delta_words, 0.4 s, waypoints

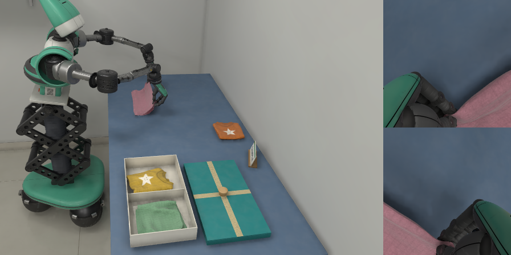R -149 919 1754, -40 91 -9, 89 41 20, 0, tips 16 40 124, 22 51 126, 4 48 125, -12 47 122, -28 49 109. L -215 921 2041, -41 91 -8, -89 -42 -20, 0, tips 15 -42 124, 23 -52 126, 4 -47 125, -13 -47 122, -28 -49 109. Base. Camera 990, 4 52 85, 100 -7 0

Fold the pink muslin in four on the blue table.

R right 47 down 29 away 11 tipright 2 open 1t505540476i497475487m501490494r500501500l500501500 L right 47 down 29 away 10 tipright 2t506461476i496527487m501510494r500500500l500500500 B500500500
